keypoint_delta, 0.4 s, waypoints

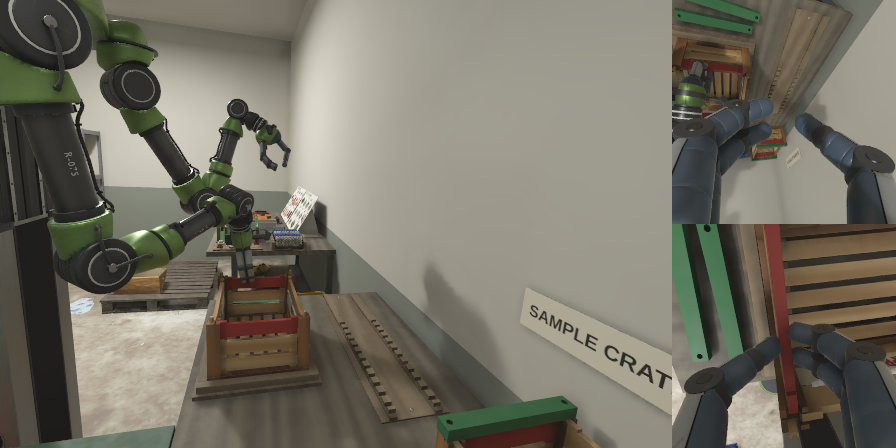R -240 345 920, 17 98 -8, 24 -12 -96, 5, tips 0 -10 145, 12 12 146, -12 12 146. L -199 19 1175, 41 85 -33, 86 -24 45, 18, tips 0 18 145, 12 -17 146, -12 -17 146. Base. Camera 490, 1 18 98, 100 -6 0

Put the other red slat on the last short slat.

R500501500495502519505497479t500484500i500514500m500514500 L500500500504499502496501498t500500500i500500500m500500500 B500500500
